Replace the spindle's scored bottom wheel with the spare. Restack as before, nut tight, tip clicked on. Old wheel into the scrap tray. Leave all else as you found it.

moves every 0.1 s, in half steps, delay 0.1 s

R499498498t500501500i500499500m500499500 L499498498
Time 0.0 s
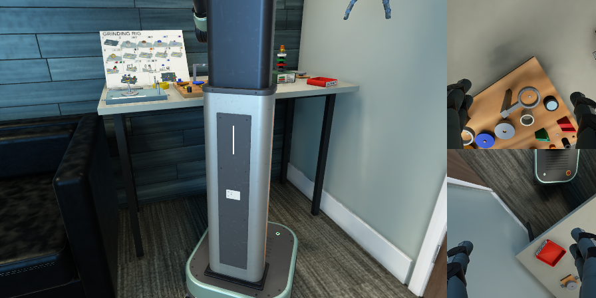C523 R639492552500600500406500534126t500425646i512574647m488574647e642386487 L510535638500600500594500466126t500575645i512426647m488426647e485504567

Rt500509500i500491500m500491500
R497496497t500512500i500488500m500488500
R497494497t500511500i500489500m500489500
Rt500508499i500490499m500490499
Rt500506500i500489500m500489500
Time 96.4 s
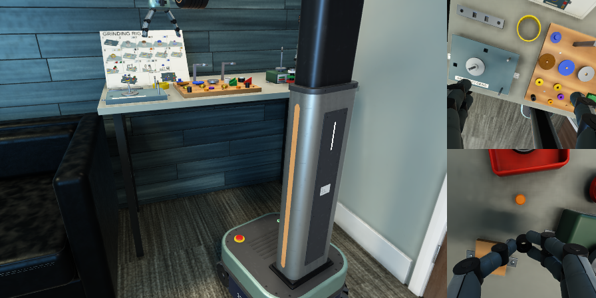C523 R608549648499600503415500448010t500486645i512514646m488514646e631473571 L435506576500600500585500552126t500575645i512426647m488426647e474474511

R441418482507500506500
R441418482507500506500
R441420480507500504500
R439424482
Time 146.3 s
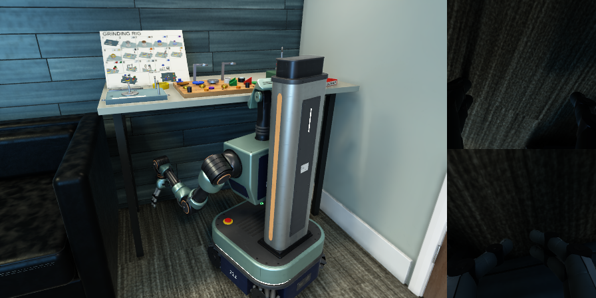C523 R583759704495597522400497492022t500480645i512519647m488519647e618689619 L414727596500600500578500562126t500575645i512426647m488426647e461695538

R566524530500524500500
R558518524500518500500
R551514518500512500500
R550514515502510501500
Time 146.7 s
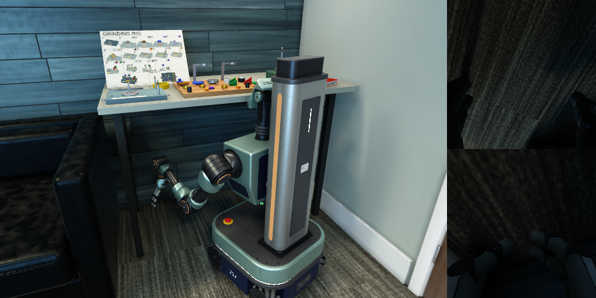C523 R597764710498598521400496509022t500480645i512519647m488519647e617686623 L414727596500600500578500562126t500575645i512426647m488426647e461695538

R550514513502510501500
R553512512502510501500
R551510511502510501500
R547510510504510501500
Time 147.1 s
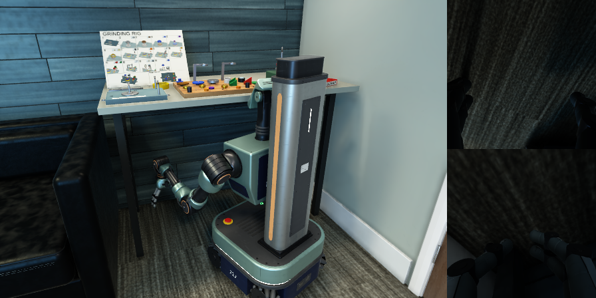C523 R608767713499598522401495516022t500480645i512519647m488519647e617684625 L414727596500600500578500562126t500575645i512426647m488426647e461695538

R541508510504508499500
R533506510505504497500
R526504510507502498500
R525504508509500497500
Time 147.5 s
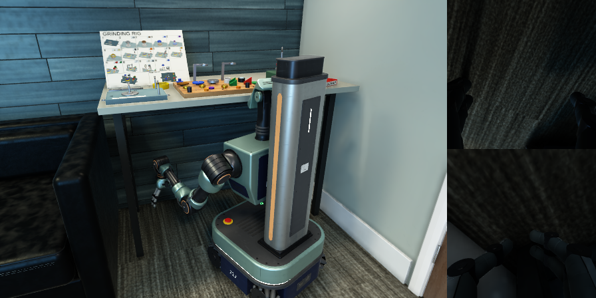C523 R616770715501597525402495520022t500480645i512519647m488519647e616683627 L414727596500600500578500562126t500575645i512426647m488426647e461695538

R525504508509500497500
R520502508507500496500
R513498506505500497500
hold
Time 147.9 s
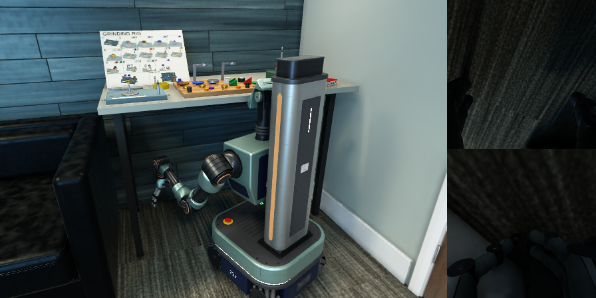C523 R621771717503595530402496520022t500480645i512519647m488519647e617682627 L414727596500600500578500562126t500575645i512426647m488426647e461695538

R500498500
hold
hold
hold
R501500502505498497500
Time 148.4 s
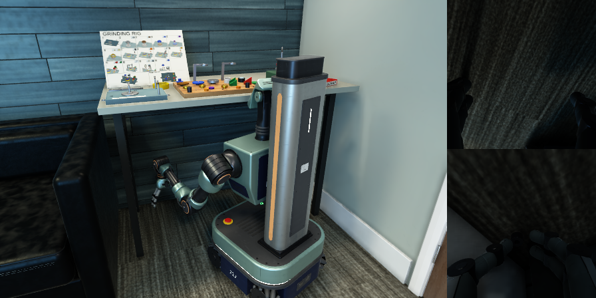C523 R621771717503595531402497520022t500480645i512519647m488519647e617682627 L414727596500600500578500562126t500575645i512426647m488426647e461695538

R505502506510494495500
R507502506511492493500
R506502508511490493500
R504502507510490495500
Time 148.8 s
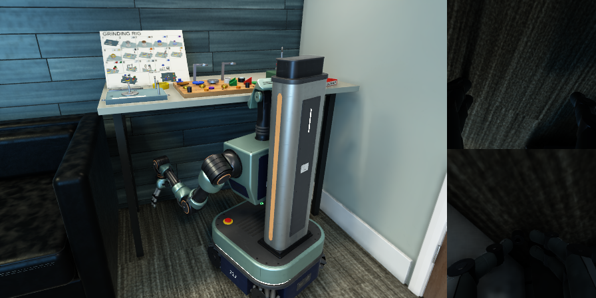C523 R622772718505593536401499517022t500480645i512519647m488519647e617683625 L414727596500600500578500562126t500575645i512426647m488426647e461695538

R506502508510492495500
R506502508511492493500
R506502508511492493500
R505502506510492495500
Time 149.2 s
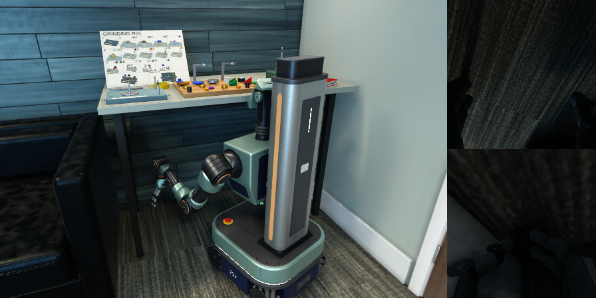C523 R623773720507590543401503510022t500480645i512519647m488519647e617684624 L414727596500600500578500562126t500575645i512426647m488426647e461695538

R503504503
R500496500500500500500
hold
Rm500501500
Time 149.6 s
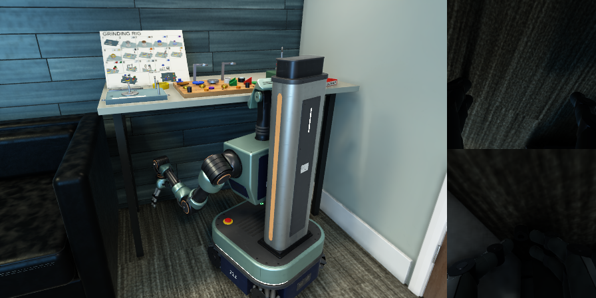C523 R623774721508588546400505507021t500481645i512519647m488518647e617685623 L414727596500600500578500562126t500575645i512426647m488426647e461695538

hold
hold
hold
R502496499504500501500m500502500
R501496496509504505500
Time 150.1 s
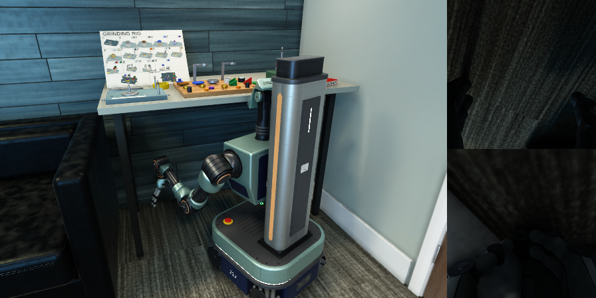C523 R623773721507588546400504507021t500481645i512519647m488518647e618685623 L414727596500600500578500562126t500575645i512426647m488426647e461695538

R500498494512508508500t500498501
R500498494512508508500
R499498496510508507500t500499500m500499500
R499498496510506507500m500499500
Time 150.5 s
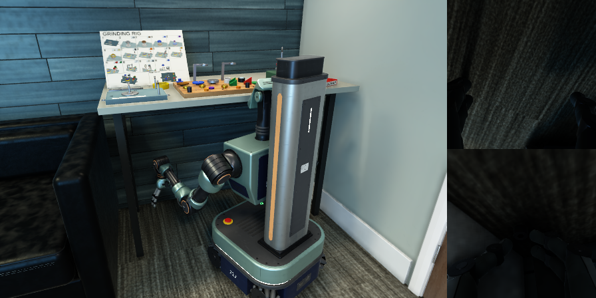C523 R623773720506585553401499513023t500479646i512519647m488520647e621686620 L415727596500600500578500562126t500575645i512426647m488426647e461695538

R499500496510506507500t500501500
R501500496510506507500t500501500
R500500500510508507500
R500500500512508508500
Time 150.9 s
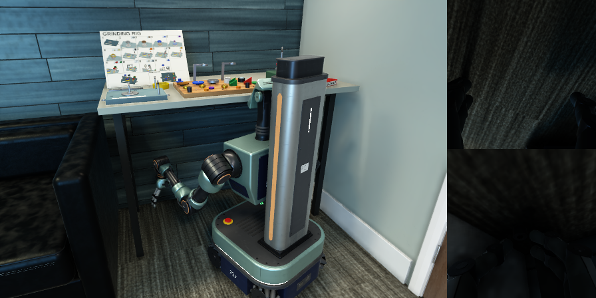C523 R623774720504581559402492517022t500480646i512519647m488519647e624687617 L414727596500600500578500562126t500575645i512426647m488426647e461695538

R502502499514510510500
R503502497514510510500
R501502498514510508500
R500502500512508508500
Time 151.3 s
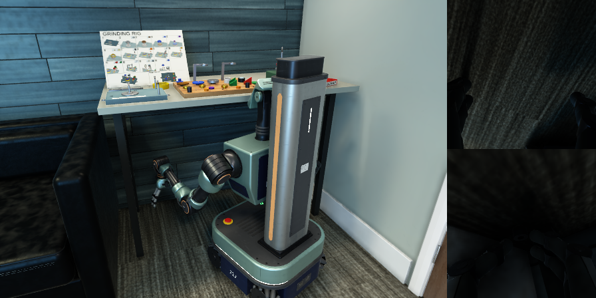C523 R624774720503575566404484523022t500480646i512519647m488519647e624688614 L414727596500600500578500562126t500575645i512426647m488426647e461695538

R502504501508506507500
R502504501505504504500
R499504502
R499504502
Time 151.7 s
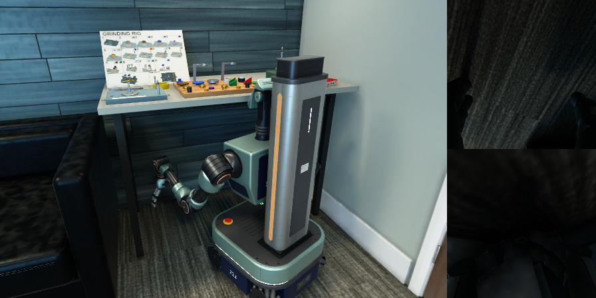C523 R624776720503572570406479526022t500480646i512519647m488519647e623689613 L414727596500600500578500562126t500575645i512426647m488426647e461695538

R499504502
hold
hold
hold
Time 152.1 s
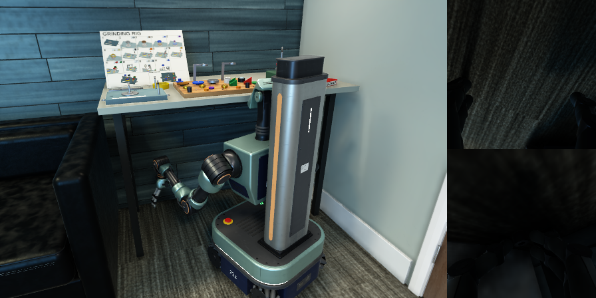C523 R624777721503572570406479526022t500480646i512519647m488519647e622690614 L414727596500600500578500562126t500575645i512426647m488426647e461695538

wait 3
R500496500
hold
hold
R500496500t500506500i500494500m500495500
hold
Rt500506500i500494500m500495500
R500496500t500501500i500499500m500495500
Ri500499499m500495500
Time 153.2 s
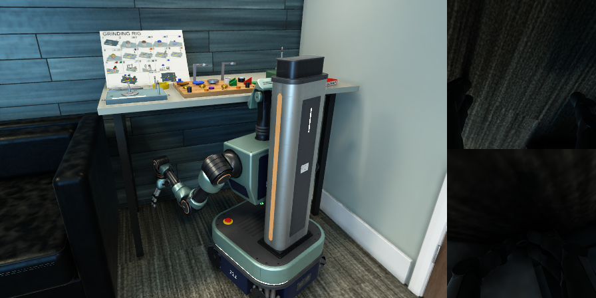C523 R624777721503572570406479526014t500484646i512515648m488515647e622690614 L414727596500600500578500562126t500575645i512426647m488426647e461695538

Rt500500499m500495500
Rm500495500
Rm500495500
Rm500495500
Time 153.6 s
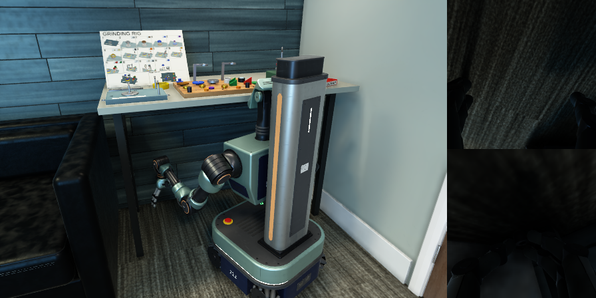C523 R624777721503572570406479526012t500484646i512516647m488509647e622690614 L414727596500600500578500562126t500575645i512426647m488426647e461695538

Rt500504499i500497499m500499499
Ri500496499m500500499
Rt500505499m500500499
Ri500495499
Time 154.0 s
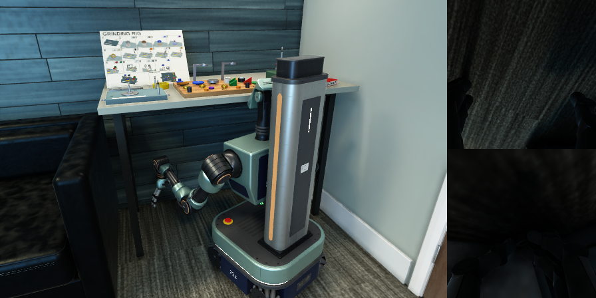C523 R624777721503572570406479526009t500485645i512515647m488506646e622690614 L414727596500600500578500562126t500575645i512426647m488426647e461695538

hold
Ri500494498m500499500
hold
hold
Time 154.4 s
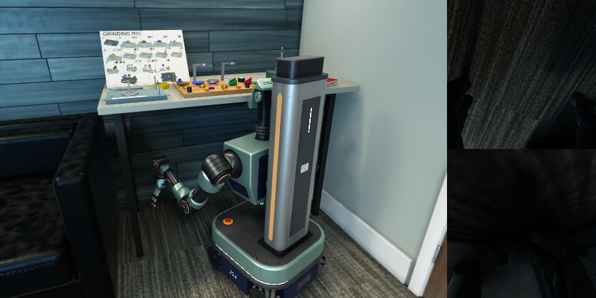C523 R624777721503572570406479526008t500486646i512516647m488506646e622690614 L414727596500600500578500562126t500575645i512426647m488426647e461695538

R500496494t500504499i500494498
R499496489t500504498
R498496487t500505498i500493498m500499499
R496496486
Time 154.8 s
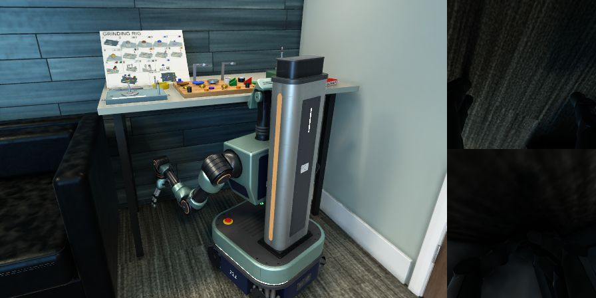C523 R624777719503572570406479526007t500486646i512515647m488505646e623690613 L414727596500600500578500562126t500575645i512426647m488426647e461695538

R490496484500498500500
R481496486500494500500
R474496484500492500500
R468498482500492500500
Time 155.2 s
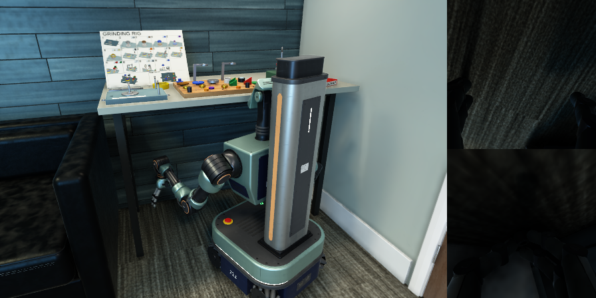C523 R622776717502572570405479524006t500486645i512515647m488504645e626690610 L414727596500600500578500562126t500575645i512426647m488426647e461695538

R468498480500492500500i500492497m500499500
R468498482500492500500
R470496483500492500500t500505498
R468496482502492501500
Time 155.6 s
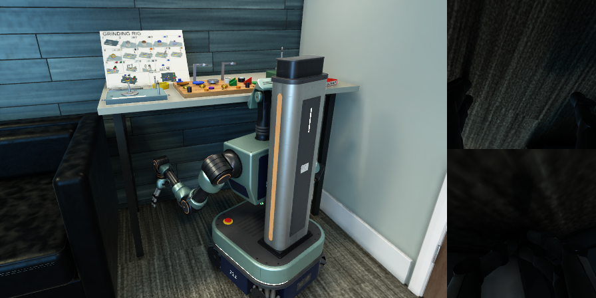C523 R615777713498572570404479519006t500486645i512515647m488503645e627690607 L414727596500600500578500562126t500575645i512426647m488426647e461695538

R468498482502490501500
R467498484500486500500t500506498
R468498482500484500500
R468498482500484500500i500492497
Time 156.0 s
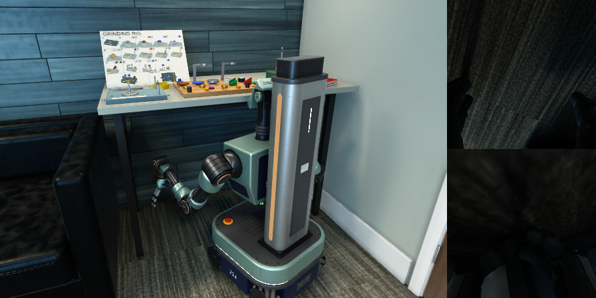C523 R608777709492571570403479511006t500486645i512515647m488503645e628691604 L414727596500600500578500562126t500575645i512426647m488426647e461695538

R467498484500484500500m500499500
R467498484500484500500i500491497
R470498483500484500500
R470498483500486500500t500506498
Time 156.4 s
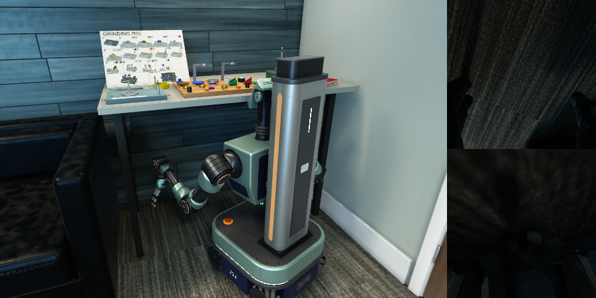C523 R601777706484571568402479500005t500486645i512515647m488503645e629691602 L414727596500600500578500562126t500575645i512426647m488426647e461695538

R470498483500486500500
R471498485500488500500
R484498491500492500500
hold
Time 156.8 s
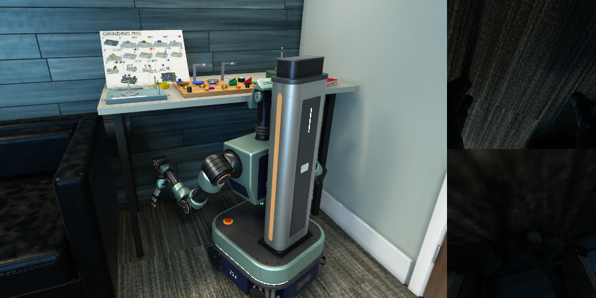C523 R594777702478571566403479490005t500486645i512515647m488502645e629692600 L414727596500600500578500562126t500575645i512426647m488426647e461695538

R498498499
hold
Rt500505498i500493498
Rt500502499i500498499
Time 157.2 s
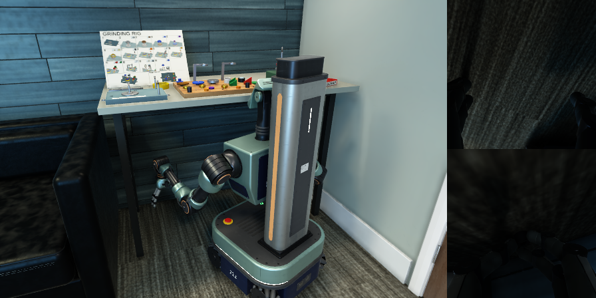C523 R593777702477572566403479489005t500486645i512515647m488502645e629692600 L414727596500600500578500562126t500575645i512426647m488426647e461695538

Rt500499500i500501500m500501500
Rt500498500i500502500m500503500
Rt500497500i500503500m500504500
Rt500496500i500504500m500505500
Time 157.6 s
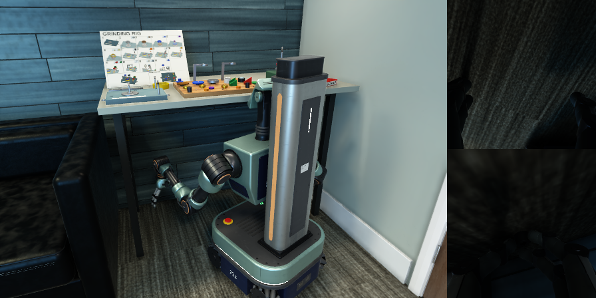C523 R593777702477572566403479489009t500484646i512517647m488504645e629692600 L414727596500600500578500562126t500575645i512426647m488426647e461695538

Rt500492500i500508500m500516502
Ri500505500m500516502
Rt500496500
Rt500498500i500500499m500507500
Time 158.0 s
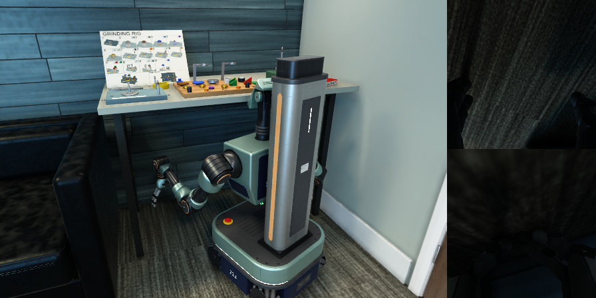C523 R593777702477572566403479489026t500477646i512523647m488518646e629692600 L414727596500600500578500562126t500575645i512426647m488426647e461695538

Rt500498500m500503500
hold
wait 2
R502484501489498495500
R501472502476496491500
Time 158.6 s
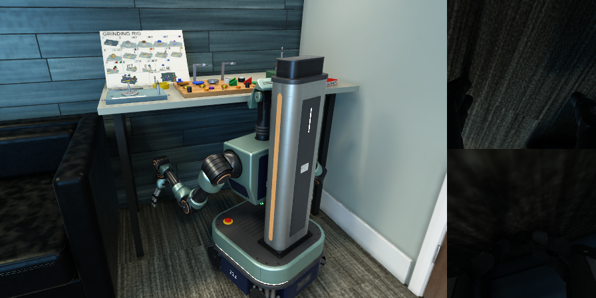C523 R593777702477572566403479489029t500476645i512522646m488522646e629692600 L414727596500600500578500562126t500575645i512426647m488426647e461695538

R499470504469494486500
R497482503467494486500t500501500
R497488503467494486500
R499488504467494486500
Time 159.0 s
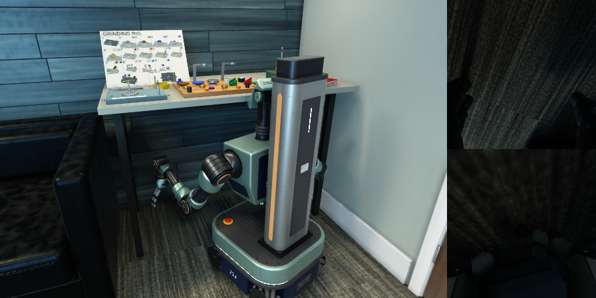C523 R593773702482585549402486489029t500476645i512522646m488522646e630688607 L414727596500600500578500562126t500575645i512426647m488426647e461695538

R498488506467494486500
R498490506467494484500
R499490504467494484500
R499488504467494486500
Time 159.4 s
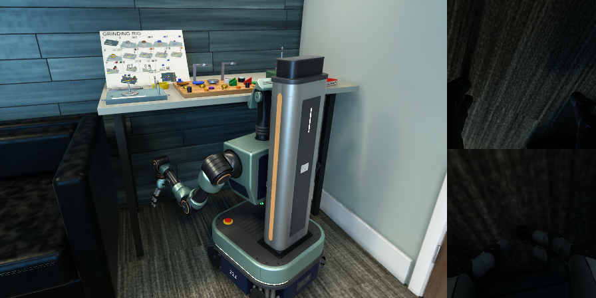C523 R593772703490596526401493487029t500477645i512522646m488522646e622689616 L414727596500600500578500562126t500575645i512426647m488426647e461695538

R499490504469496486500
R498492501472496488500
R498494499483496493500
hold
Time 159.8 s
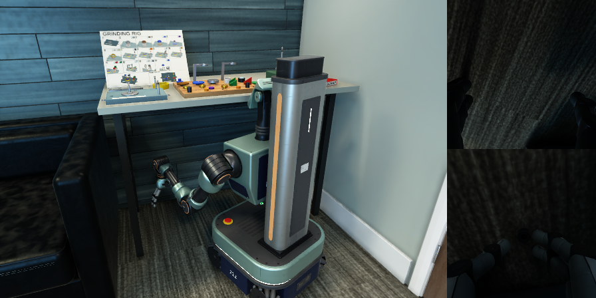C523 R593770703499600503401499484029t500477645i512522646m488522646e608687627 L414727596500600500578500562126t500575645i512426647m488426647e461695538

R502496501501500498500
hold
hold
R498508501
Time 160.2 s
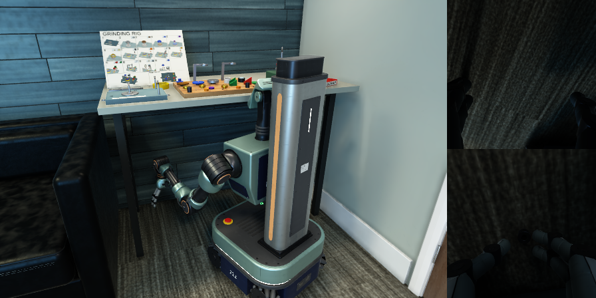C523 R593770703500600500401500483029t500477645i512522646m488522646e606687628 L415727596500600500578500562126t500575645i512426647m488426647e461695538

R496516505
R496520505
R498520501
R498516499
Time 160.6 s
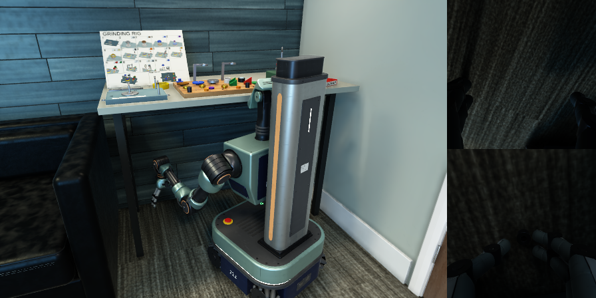C523 R593773703500600500401500483029t500477645i512522646m488522646e603686629 L414727596500600500578500562126t500575645i512426647m488426647e461695538

R500510500
R500506500
R500506500
R498504499
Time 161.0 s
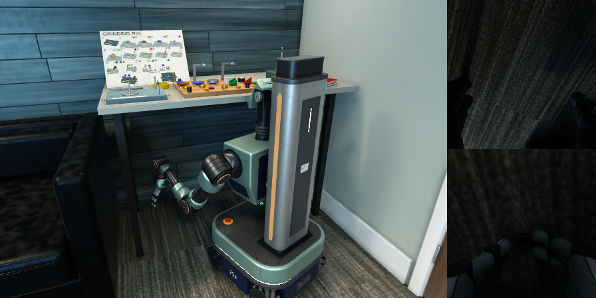C523 R593776703500600500401500483029t500477645i512522646m488522646e600686631 L414727596500600500578500562126t500575645i512426647m488426647e461695538

hold
hold
Rt500504500i500496500m500496500
Rt500505500
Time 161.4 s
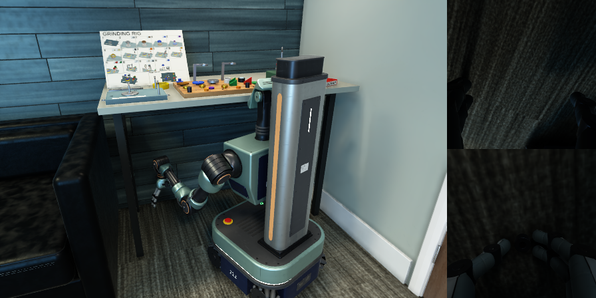C523 R592777703500600500401500483028t500477645i512522646m488522646e599686631 L414727596500600500578500562126t500575645i512426647m488426647e461695538

Rt500505500i500496500m500496500
Rt500505500i500496500m500495500
Rt500505500i500496500
Rt500505500i500496500m500495500
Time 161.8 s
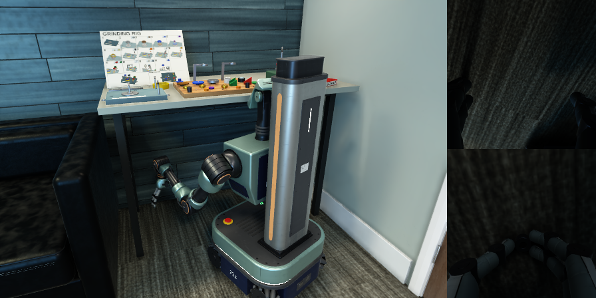C523 R592777703500600500401500483017t500483645i512517646m488517646e599686631 L414727596500600500578500562126t500575645i512426647m488426647e461695538

Rt500499500i500496500m500501500
Rt500499500i500495500
Rt500506498i500498499m500496499
Rt500512496i500496498m500492498
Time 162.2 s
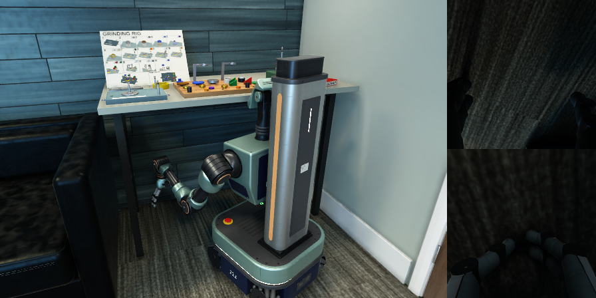C523 R593777703500600500401501483015t500483646i512514647m488517647e599686631 L414727596500600500578500562126t500575645i512426647m488426647e461695538

Rt500509496i500498498m500493498
Rt500508497i500495498m500493498
Rt500508497i500494498m500492497
R500496500
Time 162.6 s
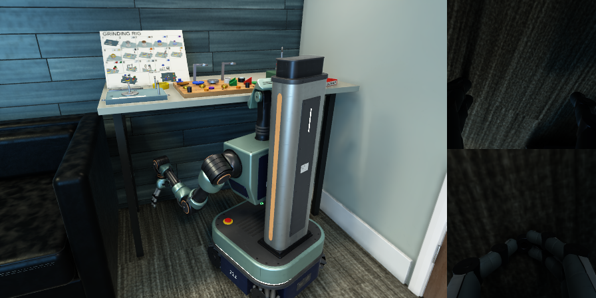C523 R593777703500600500401501483012t500486645i512515646m488516647e599686631 L414727596500600500578500562126t500575645i512426647m488426647e461695538

hold
R500494500t500509497i500494498m500492497
R500482500
R497468497t500509496m500491497
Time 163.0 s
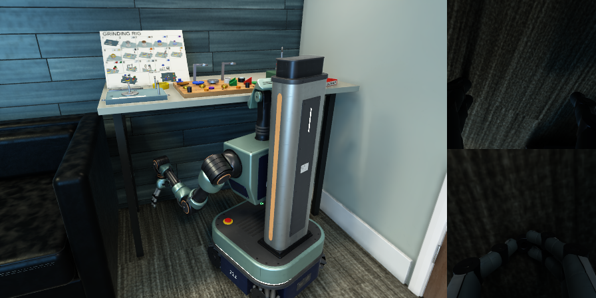C523 R592777703500600500401500483011t500486645i512514646m488515646e599686631 L414727596500600500578500562126t500575645i512426647m488426647e461695538

R488460492500498500500i500493498
R477458485500496500500t500510496
R463452476500492500500i500493497
R452446467500490500500m500491497
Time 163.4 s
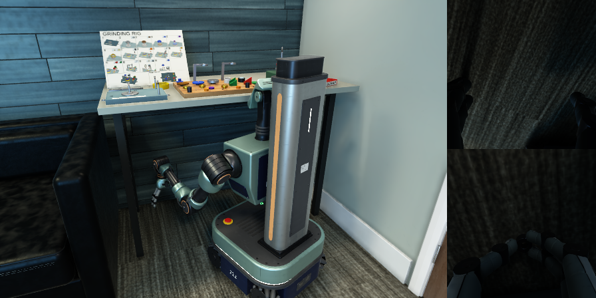C523 R589769701501600501402501481011t500487645i512514646m488515646e605688627 L414727596500600500578500562126t500575645i512426647m488426647e461695538

R446442463499490502500t500510496i500492497
R446442465499490502500t500511495m500490496
R448444465500488500500
R446444465498488499500
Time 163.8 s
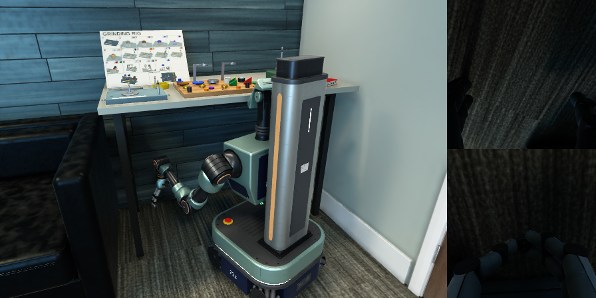C523 R578757694500600501404500473010t500487645i512514646m488515646e611690622 L414727596500600500578500562126t500575645i512426647m488426647e461695538

R446442465498490499500
R446442465500490500500
R446444465499488502500
R447446467499490502500
